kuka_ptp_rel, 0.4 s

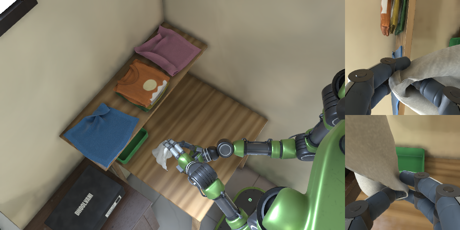R joints -32 -7 94 56 -23 38, 561 66 980, 94 17 -29, 20 -98 7, 0, tips 0 -4 146, 12 5 147, -12 3 147. L joints -11 -12 136 4 -82 -2, 548 116 1167, 96 -25 -13, -14 0 -99, 0, tips 0 8 144, 12 1 146, -12 -2 146. Torso joints 737. Base. Camera 187 497 2493, 29 -34 -90, -81 -58 -4

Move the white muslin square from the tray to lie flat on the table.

R: PTP_REL {A1 6.45, A2 -2.42, A3 5.05, A4 -8.39, A5 -11.08, A6 -4.69}
R: GRIP(0.3)
L: PTP_REL {A1 -0.92, A2 0.48, A3 -1.76, A4 -0.33, A5 0.43, A6 0.39}
